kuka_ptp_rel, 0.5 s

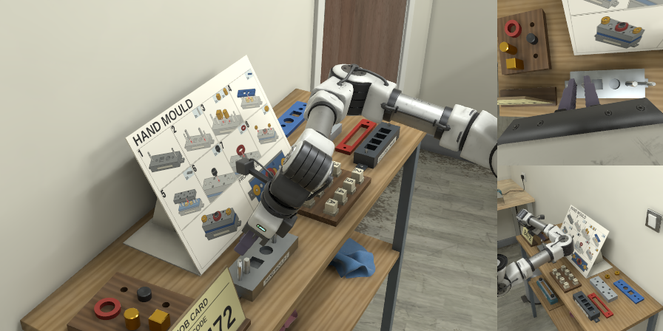R joints -4 98 -82 109 -109 99 95, 584 428 99, 48 13 -87, 26 -96 0, 16. Torso joints 599. Camera 8 1189 894, 50 -67 -55, -81 -59 -1

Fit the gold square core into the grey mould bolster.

PTP_REL {A1 -4.73, A2 -0.71, A3 0.62, A4 -15.77, A5 1.36, A6 -10.38, A7 -26.66}
GRIP(48.2)
